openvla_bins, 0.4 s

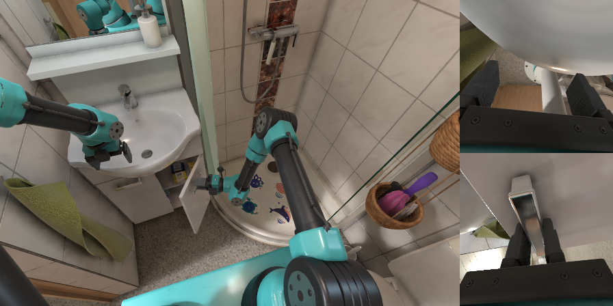R -148 145 1008, -100 -2 9, 6 62 78, 20. L -399 26 736, 0 61 80, 96 -23 17, 94. Camera 1493, 0 -61 -80

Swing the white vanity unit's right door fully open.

170 123 132 129 95 85 1 128 128 128 128 128 128 255
